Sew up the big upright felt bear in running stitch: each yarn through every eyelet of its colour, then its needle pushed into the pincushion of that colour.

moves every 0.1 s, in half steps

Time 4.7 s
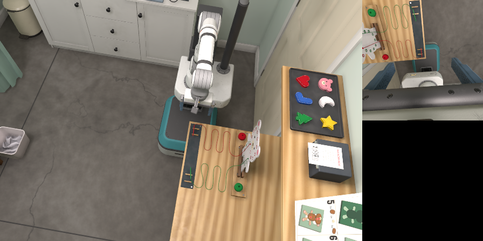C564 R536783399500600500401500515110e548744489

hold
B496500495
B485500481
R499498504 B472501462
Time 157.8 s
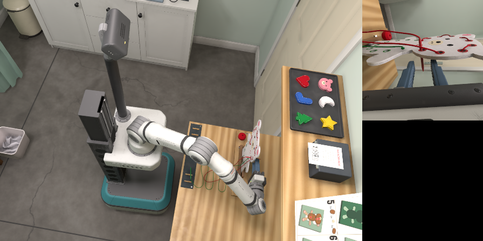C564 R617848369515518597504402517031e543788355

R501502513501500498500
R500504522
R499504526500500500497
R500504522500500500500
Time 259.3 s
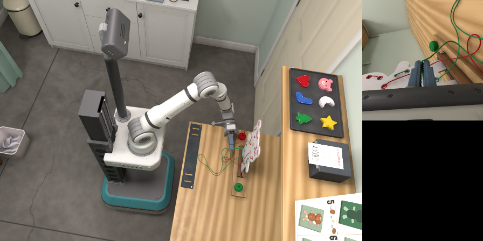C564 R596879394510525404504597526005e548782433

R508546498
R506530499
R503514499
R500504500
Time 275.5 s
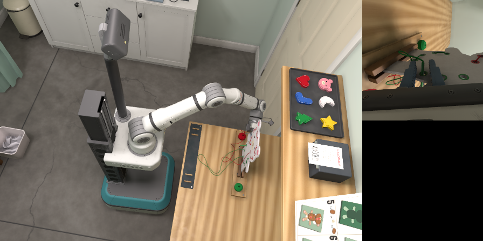C564 R621876398484542411494409458029e559796428

hold
R501498503
R501494510
R504490519
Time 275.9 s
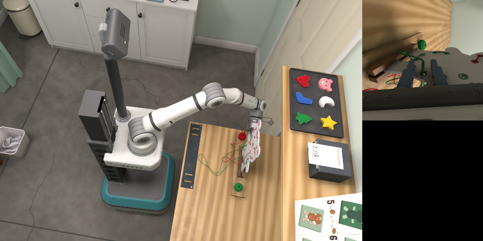C564 R621875399484542411494409458031e559796429

R516488534497492498500
R526488548492484494500
R527490557487480494500
R523494556486480493500
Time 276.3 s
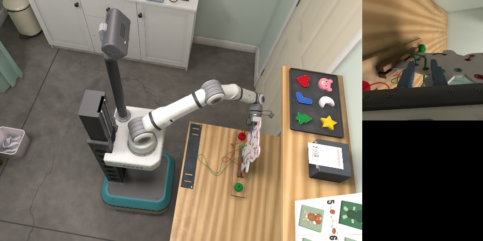C564 R625873408493538408495407462031e558798435

R499500555488488492500
R474502557492498494500
R460502550497504498500
R458502537498506499500
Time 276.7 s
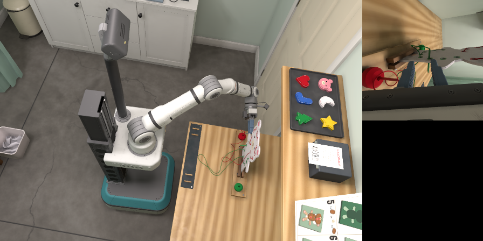C564 R622873419498532405493405468031e556799442

R460500509503508499500
R459500482506508502500
R455500456511508505500
R451500443513508506500
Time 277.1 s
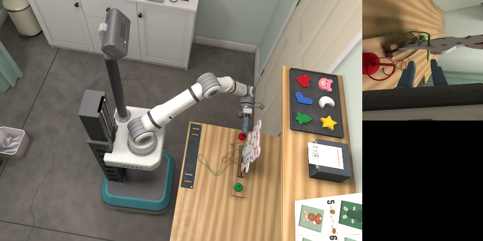C564 R613874417493536407492407465031e553793441

R452500439513508506500
R456502444510506507500
R471502457507504504500
R484504473
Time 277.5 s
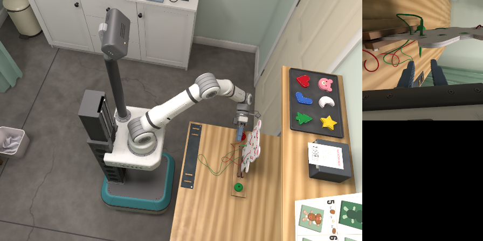C564 R605874406488542410494409459031e550784433

R494504487
hold
hold
hold
R503506492500500493500
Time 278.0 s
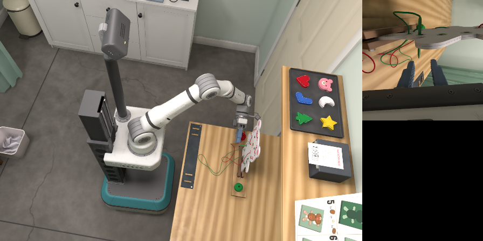C564 R604874404487542410494409458031e550784432

R507512486500500486500
R516516479499500480500
R523514479497500479497
R527508484497500486500
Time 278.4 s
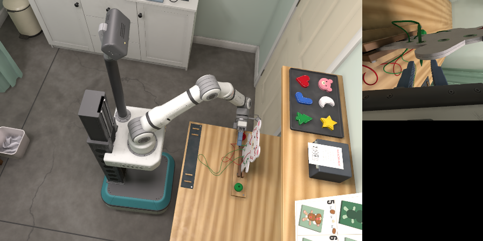C564 R607877400492543410483410459031e551785431

R524500492499500494500
R516498498501500498497
hold
R500498500500500500497
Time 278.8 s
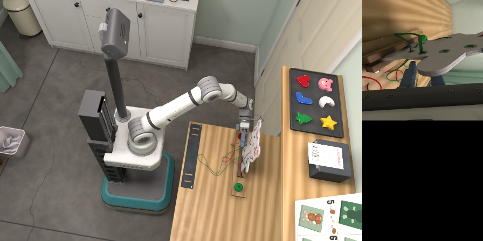C564 R610877399493543410480411459025e552786430

hold
R500500500500500500497
hold
R498500499500500500497
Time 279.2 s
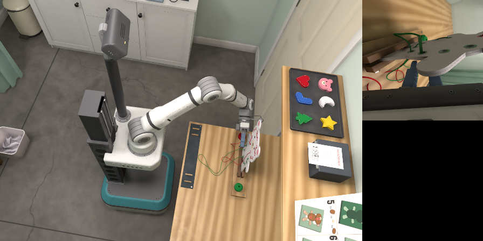C564 R610877399493543410480411459019e552786430

hold
R500498500500500500497
hold
R500500500500500500497
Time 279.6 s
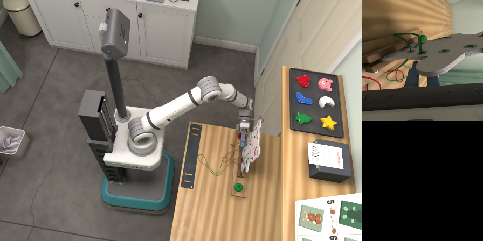C564 R610877399493543410480411459013e552786430

hold
R500500500500500500497
hold
hold
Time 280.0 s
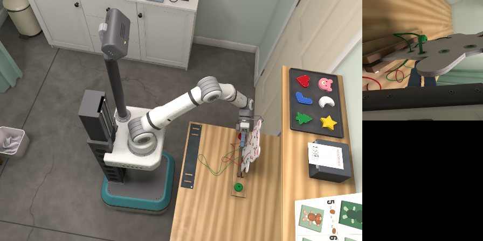C564 R610877399493543410480411459005e552786430

R497500501
R489500502
R476502503500500500508
R461506505
